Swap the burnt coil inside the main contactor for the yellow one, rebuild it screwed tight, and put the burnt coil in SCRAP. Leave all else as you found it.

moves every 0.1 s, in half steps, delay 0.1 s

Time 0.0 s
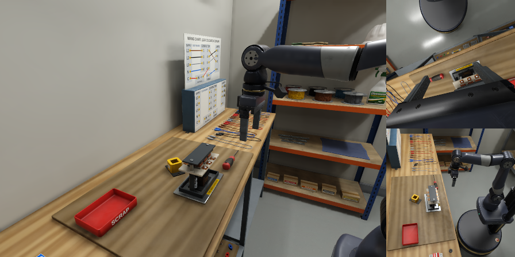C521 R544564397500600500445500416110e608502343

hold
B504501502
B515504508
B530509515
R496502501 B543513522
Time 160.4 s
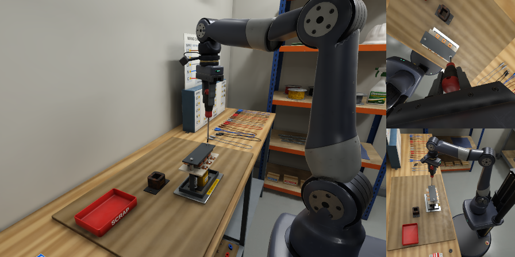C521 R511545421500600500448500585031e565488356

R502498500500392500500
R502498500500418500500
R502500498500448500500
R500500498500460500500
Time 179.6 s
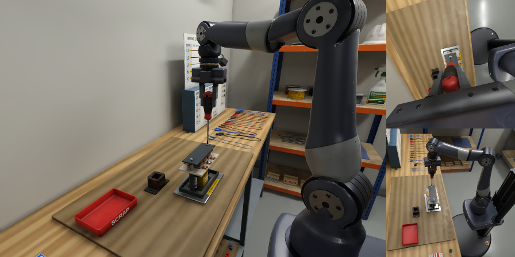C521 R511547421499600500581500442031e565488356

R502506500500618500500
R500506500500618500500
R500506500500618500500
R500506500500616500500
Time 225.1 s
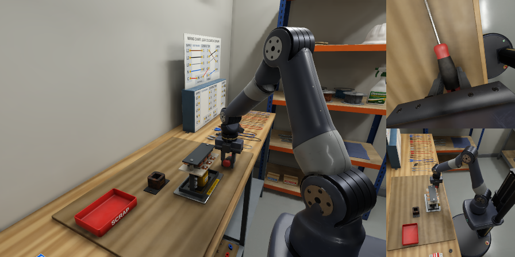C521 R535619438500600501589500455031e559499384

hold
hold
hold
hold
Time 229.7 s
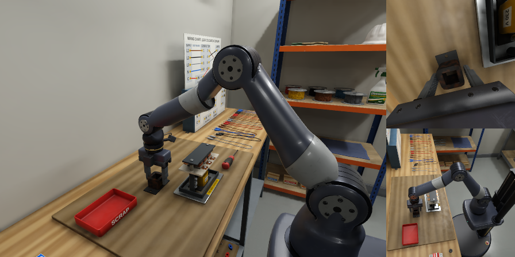C521 R463615405500600500590500456055e525509370

R502500500500500500460
R502500500500500500490
R502500500500500500490
R502500500500500500490
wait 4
R499476496
R493452491
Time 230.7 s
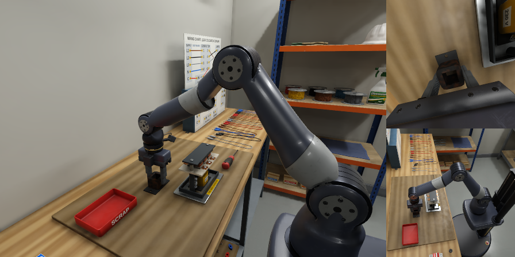C521 R463614405500600500590500456052e525509370

R480440476500502502500
R462444459
R442464437500502500500
R426484423
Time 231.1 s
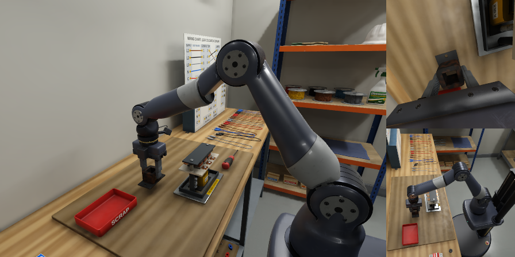C521 R457603399500600500589500455052e524508365

R419498415
R419500415500502500500
R426500421
R437500431
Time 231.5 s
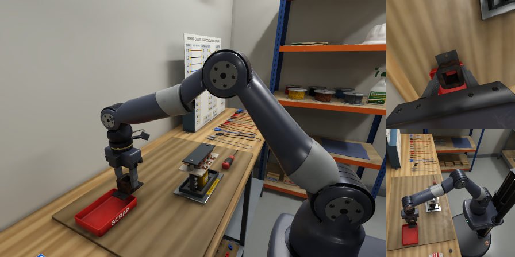C521 R441603382501600501589500454052e516513359

R455498452
R474498471498502502500
R490498488
hold
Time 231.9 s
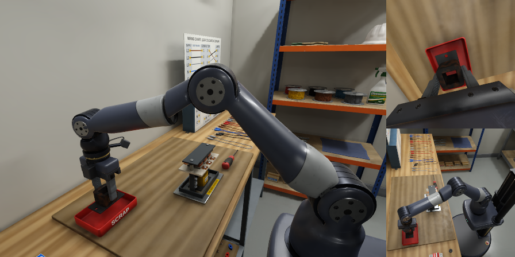C521 R430604370500600500588500453052e509519354

hold
hold
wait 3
R504494501
hold
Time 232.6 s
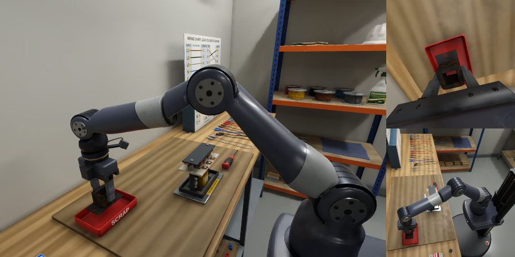C521 R430604370500600500588500453052e509519354

hold
hold
R506510501
R508524501500498500500
R508536501
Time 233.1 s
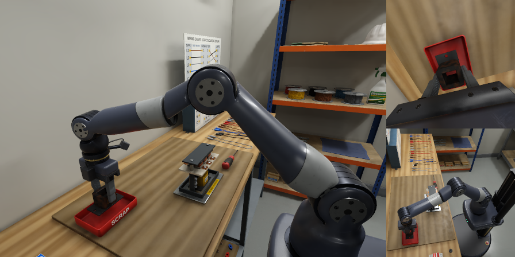C521 R431607370500600500588500453052e509519355

R504538501
R502530498
R502518498
R502504500
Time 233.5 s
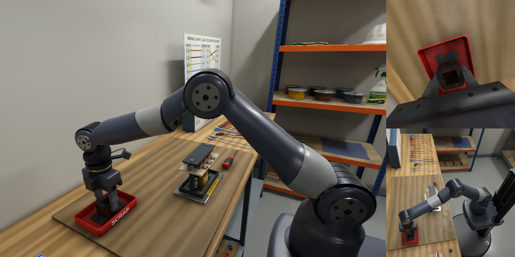C521 R431614370500600500589500454052e507522355

hold
hold
R502500500500500500512
hold
hold
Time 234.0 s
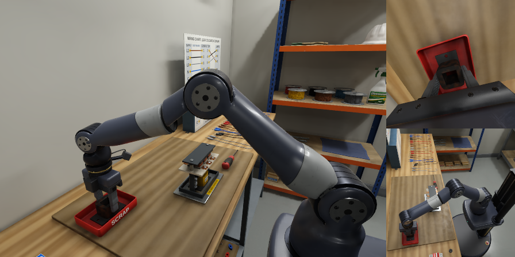C521 R431614370500600500589500454059e507522355

hold
R504498501
hold
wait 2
R502472500
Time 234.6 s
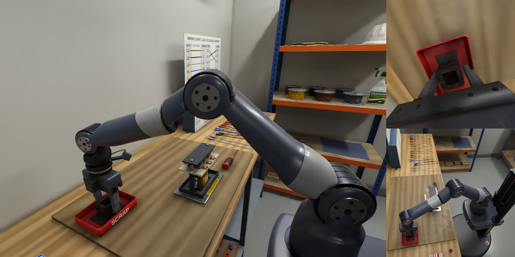C521 R431614370500600500589500454064e507522355

R504444501
R512436498
R527440494500500500540
R555430487500500500540
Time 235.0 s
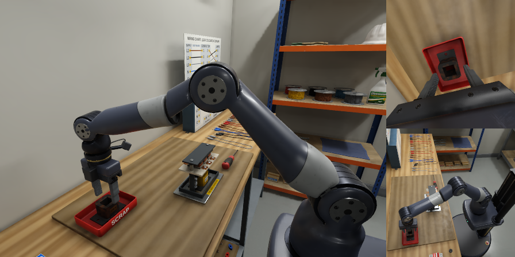C521 R434602370500600500589500454068e512515354

R578416483500500500540
R586412480500500500533
R580420483
R559442488
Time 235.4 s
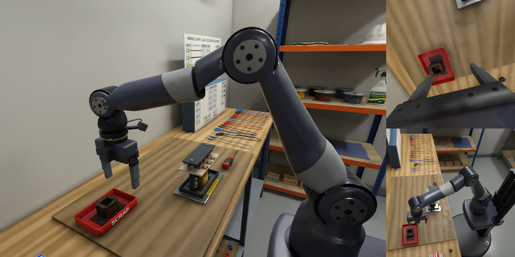C521 R450584366500600500589501454104e530500350

R538462492
R519482497
hold
hold
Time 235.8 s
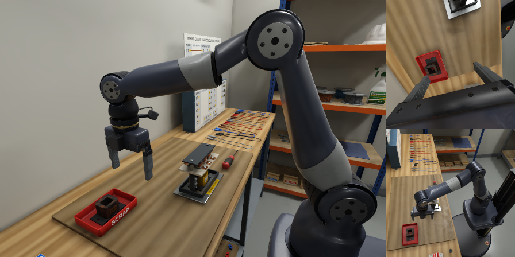C521 R455579365500600500589500454110e535497349

hold
hold
hold
hold
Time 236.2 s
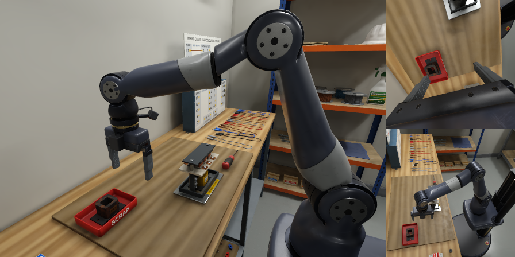C521 R455579365500600500589500454110e535497349

hold
hold
hold
hold
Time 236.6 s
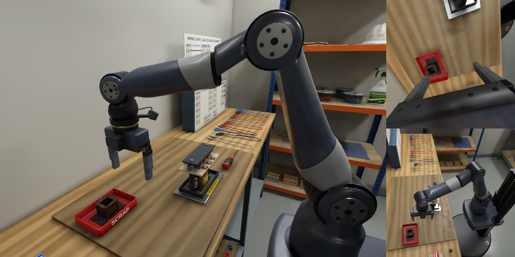C521 R455579365500600500589500454110e535497349

done
